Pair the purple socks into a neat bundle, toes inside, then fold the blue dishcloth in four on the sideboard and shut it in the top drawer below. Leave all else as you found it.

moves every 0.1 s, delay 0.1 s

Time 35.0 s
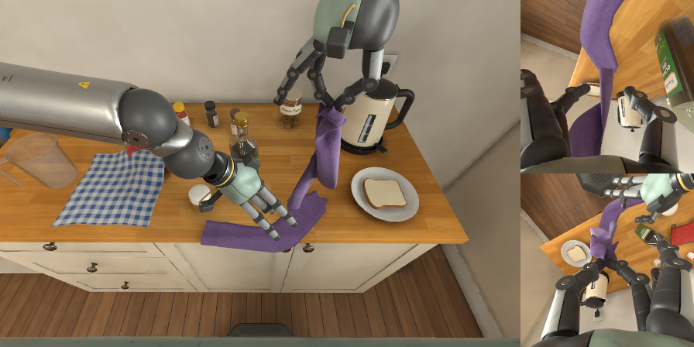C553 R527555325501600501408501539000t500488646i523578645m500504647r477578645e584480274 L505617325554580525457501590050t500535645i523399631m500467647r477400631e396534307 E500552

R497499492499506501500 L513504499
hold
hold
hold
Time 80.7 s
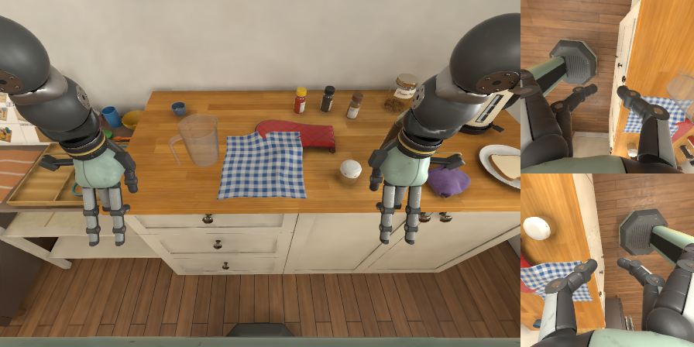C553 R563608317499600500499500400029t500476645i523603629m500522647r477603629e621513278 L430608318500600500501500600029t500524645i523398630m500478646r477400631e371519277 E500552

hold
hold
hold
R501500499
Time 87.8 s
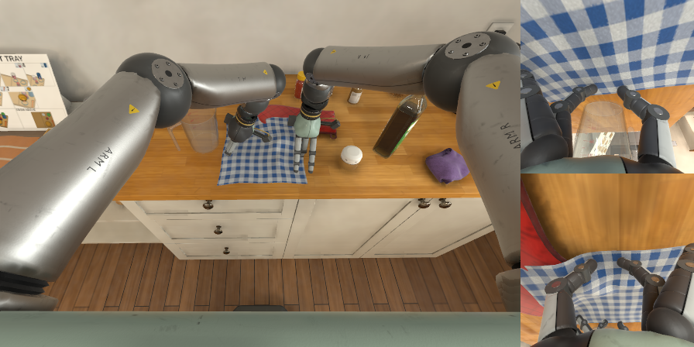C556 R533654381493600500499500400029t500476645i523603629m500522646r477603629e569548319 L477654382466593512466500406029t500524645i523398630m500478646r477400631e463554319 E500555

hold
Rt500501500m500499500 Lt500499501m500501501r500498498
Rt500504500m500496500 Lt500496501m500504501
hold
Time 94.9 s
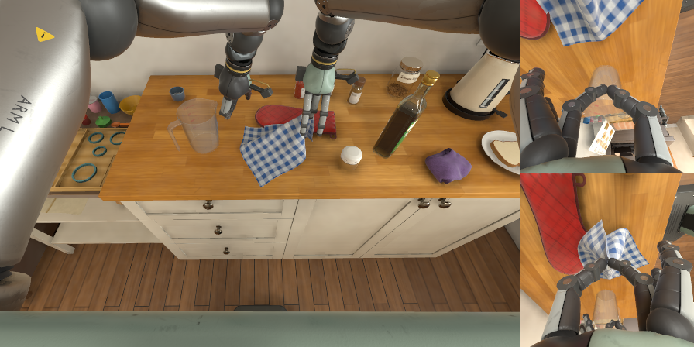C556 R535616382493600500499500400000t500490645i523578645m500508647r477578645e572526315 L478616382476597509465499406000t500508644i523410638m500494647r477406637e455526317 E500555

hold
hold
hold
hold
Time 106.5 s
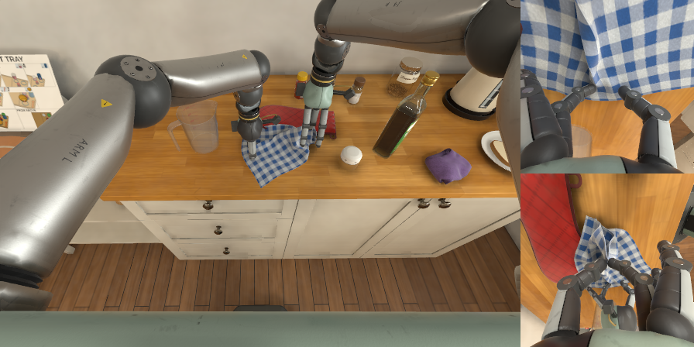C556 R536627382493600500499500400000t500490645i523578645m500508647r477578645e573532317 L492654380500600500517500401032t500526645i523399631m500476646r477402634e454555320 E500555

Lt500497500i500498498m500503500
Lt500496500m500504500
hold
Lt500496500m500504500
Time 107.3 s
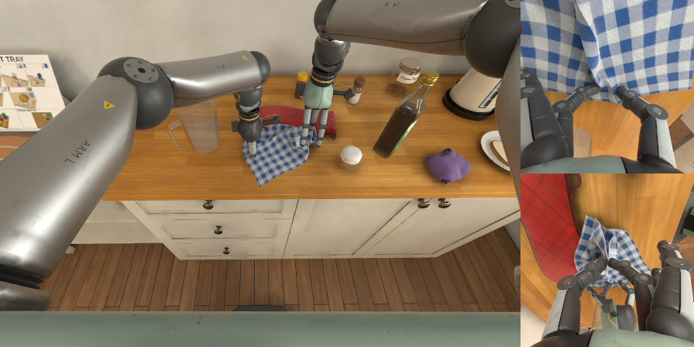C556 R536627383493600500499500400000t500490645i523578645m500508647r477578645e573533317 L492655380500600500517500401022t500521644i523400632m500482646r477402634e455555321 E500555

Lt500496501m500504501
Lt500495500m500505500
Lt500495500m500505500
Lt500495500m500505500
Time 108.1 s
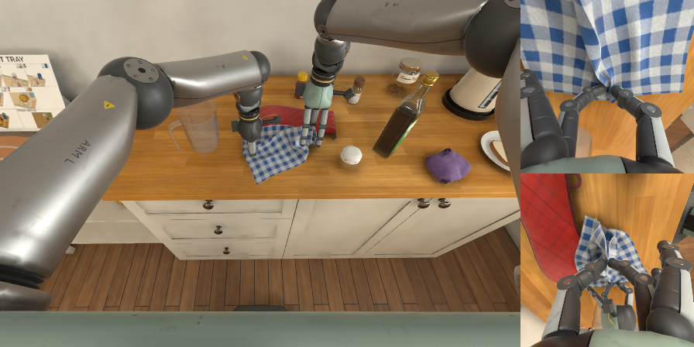C556 R536627383493600500499500400000t500490645i523578645m500508647r477578645e573533317 L492654380500600500517500401004t500513645i523400632m500491647r477402634e455555321 E500555

Lt500501500m500505500
Lt500499500m500502500
Lt500492497i500499499m500511495r500496497
Lt500486494i500502501m500519489r500499499
Lt500482492i500505504m500525485r500503503
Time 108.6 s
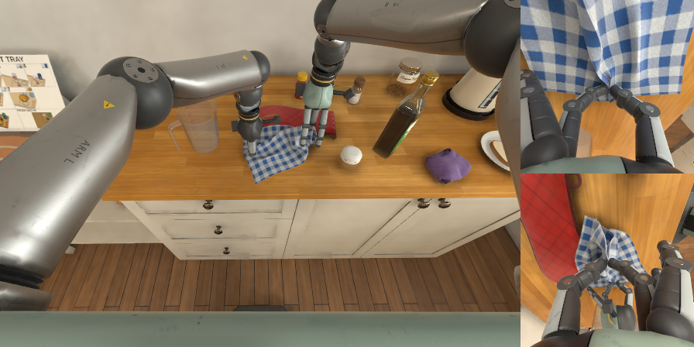C556 R536627383493600500499500400000t500490645i523578645m500508647r477578645e573533317 L492654380500600500517500401001t500512645i523401632m500494647r477401633e455555321 E500555

Li500506504r500507505
Li500504503r500506505
L498502498i500503502r500507505
L498501498r500507504
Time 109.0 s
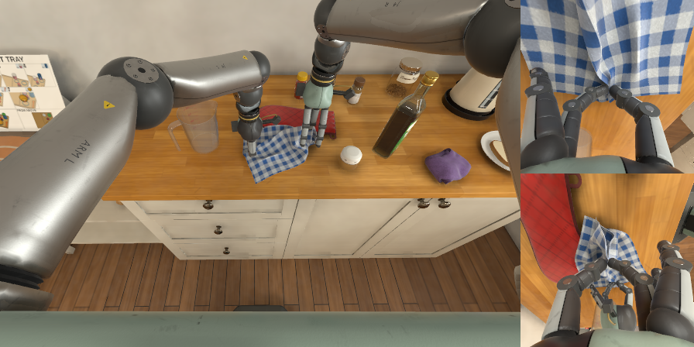C556 R536627383493600500499500400000t500490645i523578645m500508647r477578645e573532317 L492654380500600500517500401000t500512645i523411640m500494646r477407637e455555321 E500555

L499500498r500505503
Lr500505503
Li500498499r500506503
L498500497
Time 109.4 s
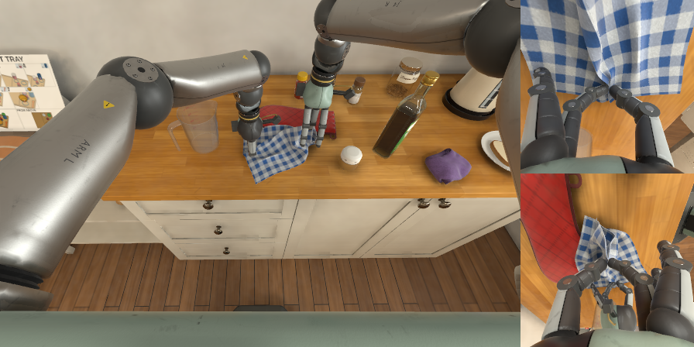C556 R536627382493600500499500400000t500490645i523578645m500508647r477578645e573532317 L492654380500600500517500401000t500512645i523413642m500494646r477414641e455555321 E500555

Lr500504502
Lr500504502
Lr500504502
hold
hold
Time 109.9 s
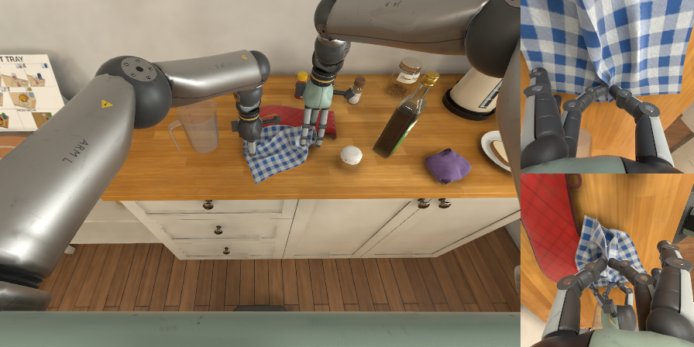C556 R536627382493600500499500400000t500490645i523578645m500508647r477578645e573532317 L492654380500600500517500401000t500512645i523412640m500494646r477420644e454555321 E500555

R499498498 L497491498
R499496497 L496480498
R500493497 L495473499
R500492497 L494469498500501500500
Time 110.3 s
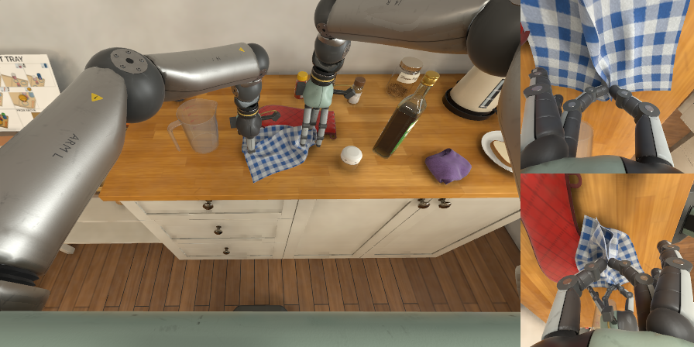C556 R536626382493600500499500400000t500490645i523578645m500508647r477578645e573532317 L492649380500600500517500401000t500512645i523411640m500494646r477422645e453552321 E500555

R499491497 L491467498500504500500t500483492
R499490497 L489467499500506500500
R499488497 L486466499499509500500
R498487497 L485464499499512500500
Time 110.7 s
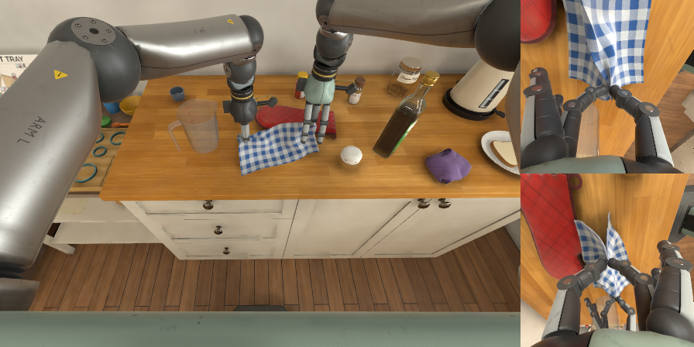C556 R536623382493600500499500400000t500490645i523578645m500508647r477578645e574530316 L488637380500600501512501401000t500512645i523411640m500494646r477422645e447544321 E500555

R498486497 L484462500500514500500e493473496
R499487497 L484464499500514500500e497471495
R500488497 L485469499500511500500e498476495
R499490498 L488476499500509500500
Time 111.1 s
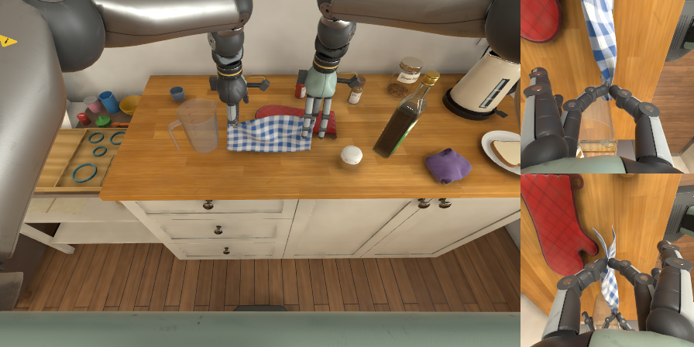C556 R536618381493600500499500400000t500490645i523578645m500508647r477578645e574527315 L482621381500600500492500400000t500512645i523411640m500494646r477422645e442531319 E500555

R499495498 L493488499
L497496499499501500500
hold
hold
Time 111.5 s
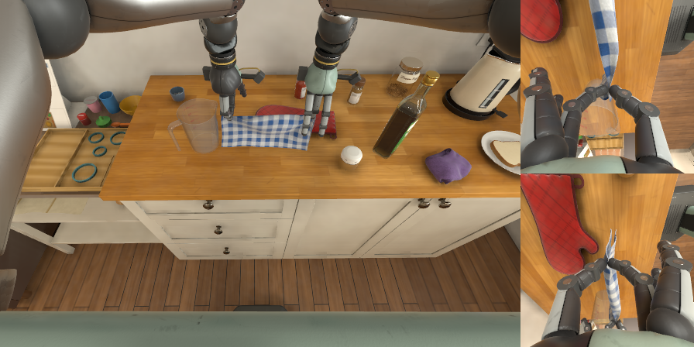C556 R535615381493600500499500400000t500490645i523578645m500508647r477578645e574525315 L479615381500600500484500401000t500512645i523411640m500494646r477422645e441526318 E500555

hold
hold
R500499498
hold
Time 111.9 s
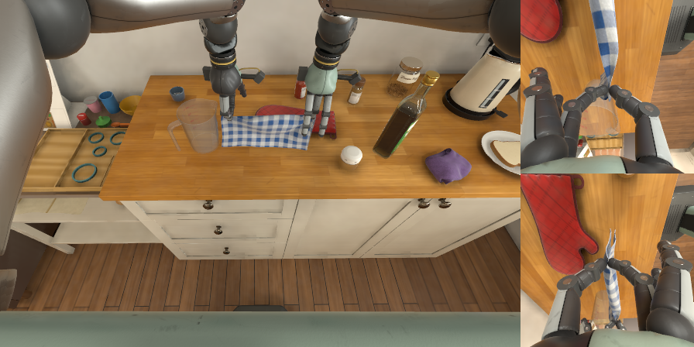C556 R535615381493600500499500400000t500490645i523578645m500508647r477578645e574525315 L479615381500600500484500401000t500512645i523411640m500494646r477422645e441526318 E500555

hold
hold
hold
hold
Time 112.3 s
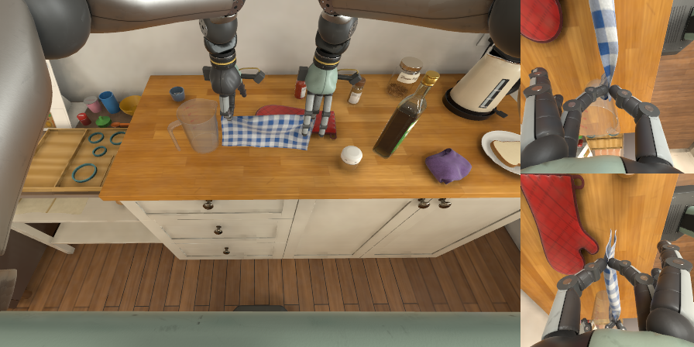C556 R536615381493600500499500400000t500490645i523578645m500508647r477578645e574525315 L479615381500600500484500401000t500512645i523411640m500494646r477422645e441526318 E500555

hold
hold
hold
hold
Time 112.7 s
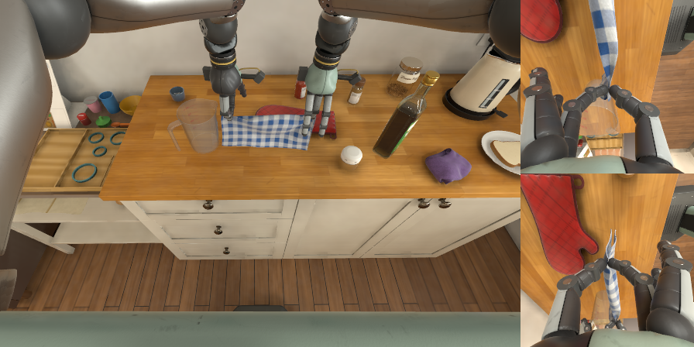C556 R536615381493600500499500400000t500490645i523578645m500508647r477578645e574525315 L479615381500600500484500401000t500512645i523411640m500494646r477422645e441526318 E500555

hold
hold
hold
hold
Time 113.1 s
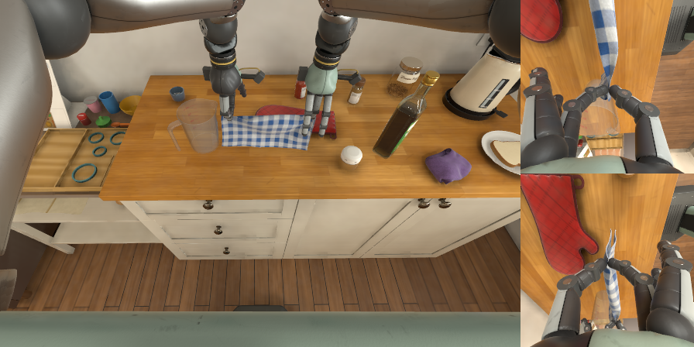C556 R536615381493600500499500400000t500490645i523578645m500508647r477578645e574525315 L479615381500600500484500401000t500512645i523411640m500494646r477422645e441526318 E500555

hold
hold
hold
hold
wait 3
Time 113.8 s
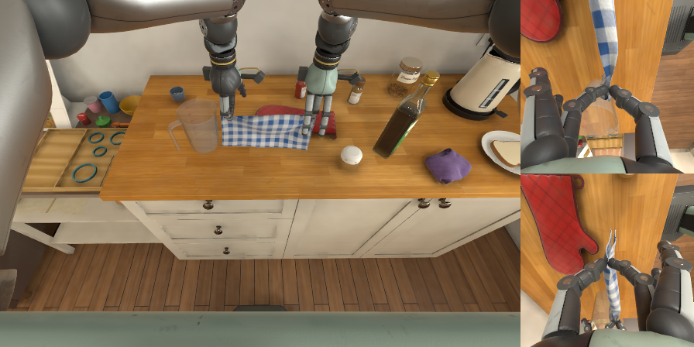C556 R536615381493600500499500400000t500490645i523578645m500508647r477578645e574525315 L479615381500600500484500401000t500512645i523411640m500494646r477422645e441526318 E500555

hold
hold
hold
hold
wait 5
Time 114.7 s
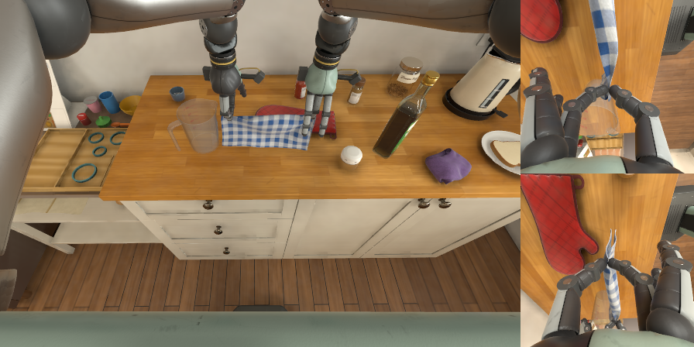C556 R536615381493600500499500400000t500490645i523578645m500508647r477578645e574525315 L479615381500600500484500401000t500512645i523411640m500494646r477422645e441526318 E500555

hold
hold
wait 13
R500508500 L500508500
R500517501 L500517500
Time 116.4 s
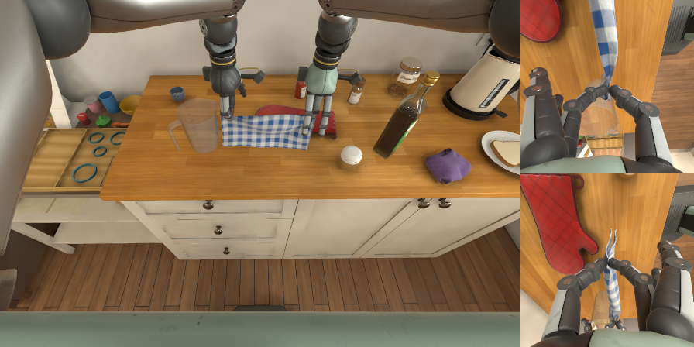C556 R536615381493600500499500400000t500490645i523578645m500508647r477578645e574525315 L479615381500600500484500401000t500512645i523411640m500494646r477422645e441526318 E500555

R500522492 L499522492
R499522482 L499523481
R500520473 L499520472
R500518468501500500500e521505496 L499518468501501500500
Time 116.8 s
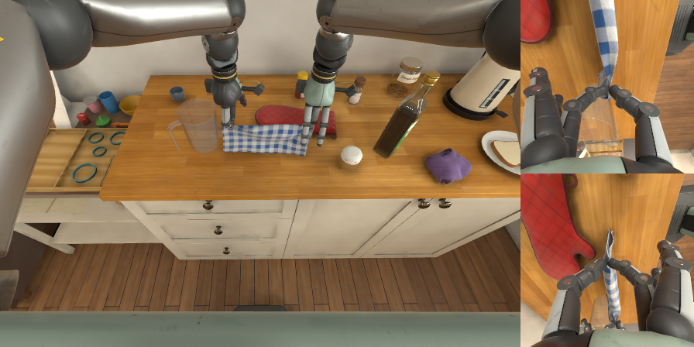C556 R536624378493600500499500400000t500490645i523578645m500508647r477578645e577530315 L479624378500600499484499401000t500512645i523411640m500494646r477422645e437531319 E500555

R500519467e518505496 L500519468502500500500
R500522469501500500500 L500522469
R500524472502500500500 L499524471501500500500e487511500
R500523474502500500500 L499523474502500500500e489510500
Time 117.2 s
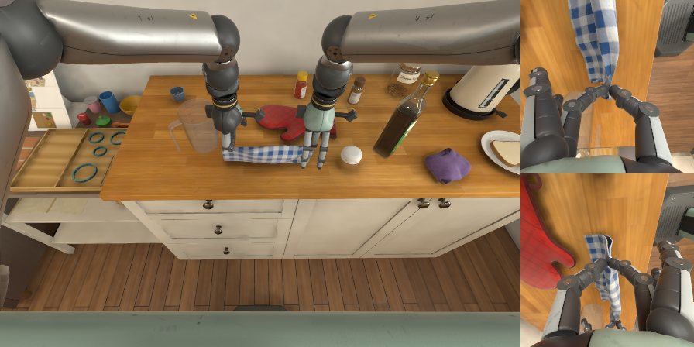C556 R536632367493600501499501400000t500490645i523578645m500508647r477578645e587532313 L479632367500600501484501401000t500512645i523411640m500494646r477422645e427534320 E500555

R500520475502500500500 L500521476e490511500
R500518477502500501500 L500518477502500499500e492510500
R500517479502500501500 L500516479503501500500
R500517480502500500500 L499517480503500500500
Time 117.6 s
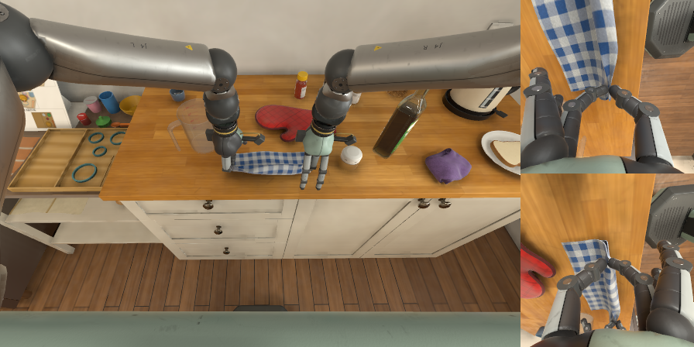C556 R535642356493600504500504400000t500490645i523578645m500508647r477578645e593536311 L479642357500600504484504401000t500512645i523411640m500494646r477422645e422538319 E500555

R500516482502500500500 L500516482502500500500
R499513485503500500500 L499513485502500500500
R500507490 L499507490
hold
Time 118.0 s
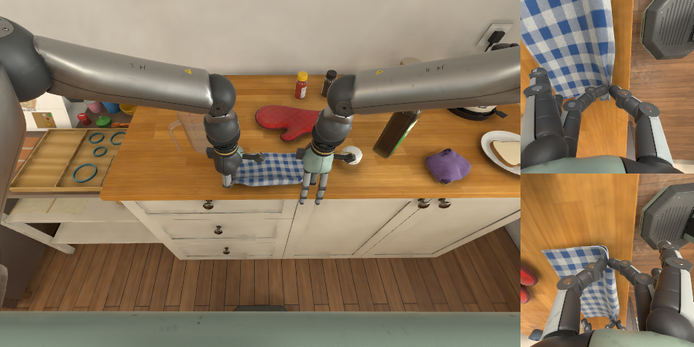C556 R535650348493599508499508400000t500490645i523578645m500508647r477578645e596540311 L479650348500600508484508402000t500512645i523411640m500494646r477422645e419542319 E500555

L500499499
hold
hold
hold
R499499500 L500499499
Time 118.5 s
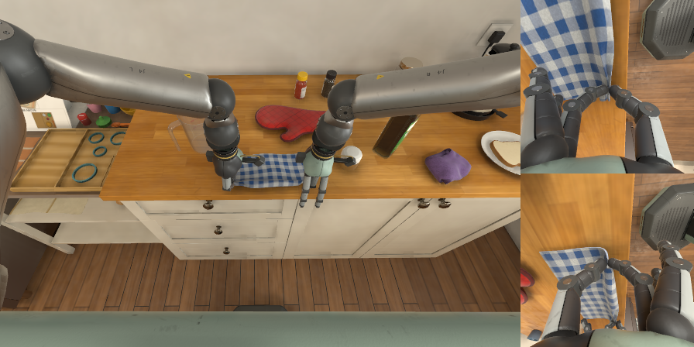C556 R536651347493599509499509400000t500490645i523578645m500508647r477578645e597541311 L479650348500600508484508402000t500512645i523411640m500494646r477422645e419542319 E500555

hold
hold
R500499499
hold
hold
L500499499
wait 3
R500499499t500514493i500504498m500480489r500504498 Lt500487494i500497498m500519489r500496498
Rt500502497i500513493m500495496r500513493 Lt500498498i500491494m500503496r500486492
Rt500492499i500517490m500508499r500517490 Lt500507500m500490500r500483490
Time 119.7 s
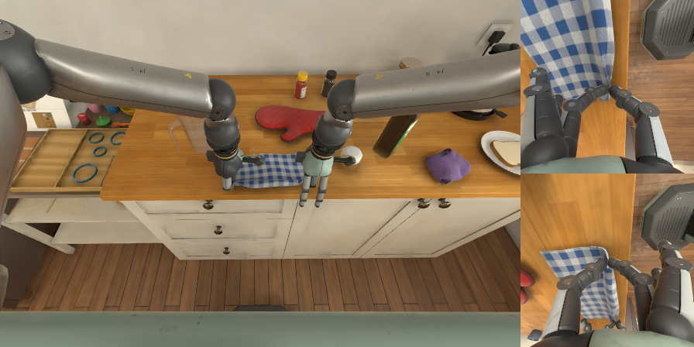C556 R535651347493599509499509400000t500490645i523579645m500508647r477579645e597541311 L479650348500600508484508402000t500512645i523411640m500494646r477421645e419542319 E500555

Rt500489500i500514491m500511500r500514491 Lt500509500m500488500r500480487
Rt500488501i500512491m500512501r500512491 Lt500510501i500496497m500487501
Rt500494501i500510492m500506501r500510492 Lt500505501i500496497m500493501r500492493
Li500496497
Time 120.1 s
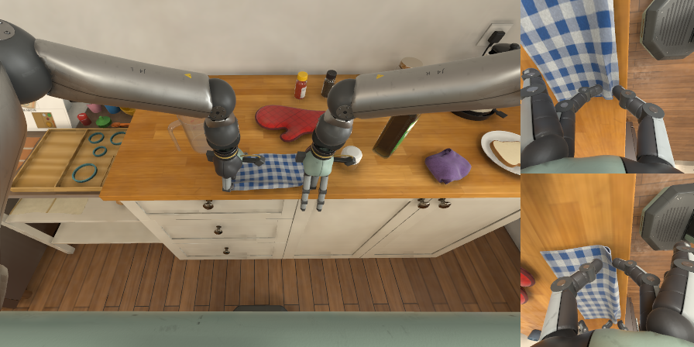C556 R535651347493599509499509400014t500484644i523594636m500515646r477594636e597541311 L479650348500600508484508402013t500517644i523405636m500486646r477403634e419542319 E500555

Rt500498500m500501500 Lt500502500i500496496m500499500
R500493497t500495500m500504500 L497492499t500505500i500496496m500496500
R500484495t500493500m500506500 L493482498t500508500i500496496m500492500
R498476495500498500500 L488473495501503501500t500510500m500489500
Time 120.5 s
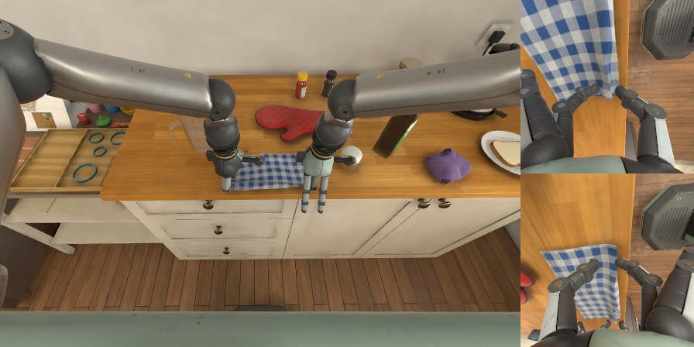C556 R536650347493599509499509400022t500479645i523603629m500519646r477603629e597540310 L479650348500600508484508402022t500521645i523401632m500481646r477398629e419542319 E500555

R495472495500495499500 L483470492501507502500t500509500m500491500e486478492
R494477497500492499500m500502500 L480476492502511503500e485479491
R492485501500490499500 L479486492503514504500
R492492503499489499500 L481494491503516504500
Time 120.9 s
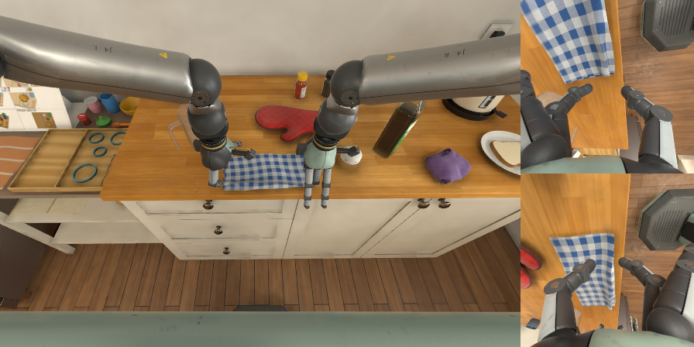C556 R534639346493599509506509401034t500473645i523603629m500525646r477603629e598534309 L472638346498599511474510404044t500531645i523397629m500470647r477398629e412533316 E500555

R492495505499488499500 L483497492503517504500
R492497505500488499500 L483500492503518505500
R492498504500488499500 L484500492504518505500
R492498503500488499500 L484500491504517505500e491494494
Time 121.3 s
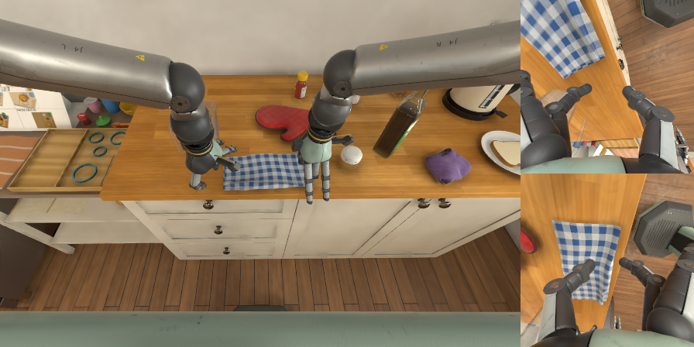C556 R531637348493600507522508403035t500473645i523603629m500525647r477603629e594532311 L465637343496599516453512412046t500533645i523397629m500469647r477398629e406530312 E500555

R492498504500489499500 L484500491503517505500
R493498504500489499500e487495504 L485500492503517505500
R493498504500488499500 L485501493504517504500
R492497504500488499500 L485501493504517504500
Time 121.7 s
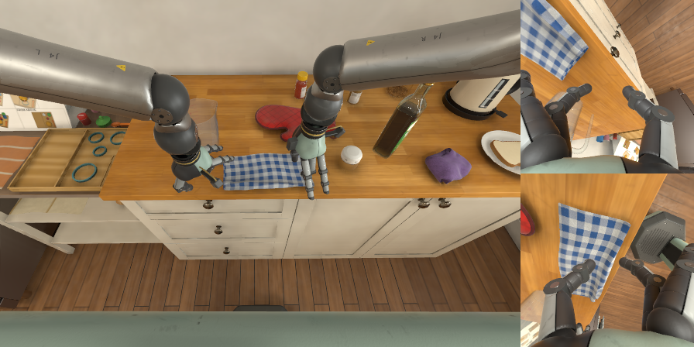C556 R528636350493600505538507408035t500473645i523603629m500525647r477603629e589530312 L458637340494597523431512429046t500533645i523397629m500469647r477398629e402527310 E500555

R492498504501489500500 L484500492504517505500
R493498504501489500500 L484500492504517505500e479510490
R493498504500488499500 L485500491503517505500e475514488
R492497505500488499500 L484501491503517505500e477514487
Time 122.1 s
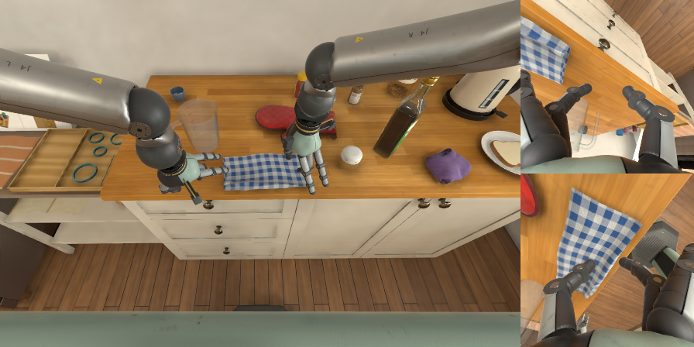C556 R524636352494600504556507417035t500473645i523603629m500525647r477603629e585529313 L451637337494595531413510452046t500533645i523397629m500469647r477398629e394529306 E500555

R492498504500489499500 L484501492504517504500e476514484
R492498504500488499500 L484502491504517504500e475516482
R492498505500487499500 L485504490505516505500e475518481
R491498506500485499500 L485509489507516504500e472523476
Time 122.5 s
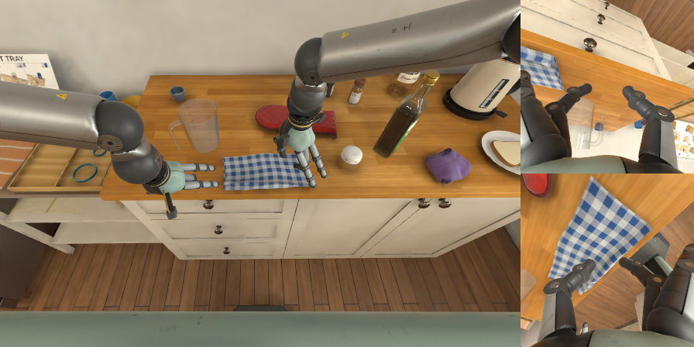C556 R521635354494600503568506427035t500473645i523603629m500525647r477603629e579528315 L444638335496593537404506474046t500533645i523397629m500469647r477398629e383535298 E500555

R490499506500483499500 L486513488508514504500e472527473
R488500506500482499500 L488519486509511503500e473533470
R488502506500483498500 L492524485510507502500e475538469
R491501505500486499500 L496522487510503501500e480533471
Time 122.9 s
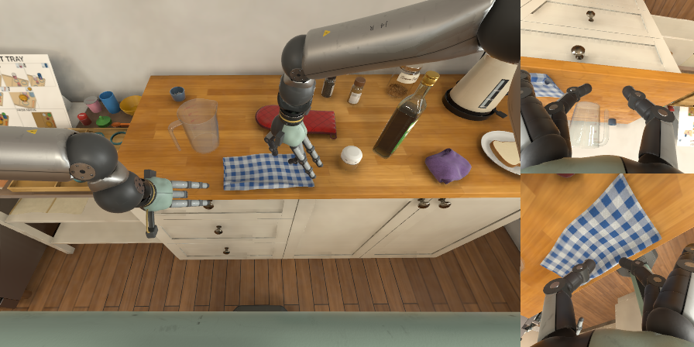C556 R516635358496600501586504449035t500473645i523603629m500525647r477603629e572527316 L437644330500588548400501498046t500533645i523397629m500469647r477398629e371547287 E500555

R494501503500489499500 L499517490508501500500e484527472
R496501502501491499500 L501515491507501499500e486522469
R496501501501492500500 L502514493507500499500e487520470
R496501501500492500500 L502513493506500499500e492520474
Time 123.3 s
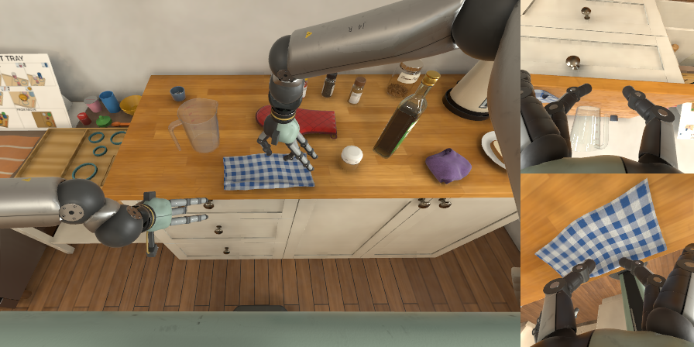C556 R513636360498600501594502465035t500473645i523603629m500525647r477603629e565527317 L436653325501581558400500501046t500533645i523397629m500469647r477398629e363559275 E500555

R496501501500492499500 L500511494506500500500e495518481
R496501501500493499500e493506502 L501511495506501499500e499518490
R497500502500493500500e495508502 L500511495506501499500e503520497
R498501502500493500500 L500511495506500500500e506523502
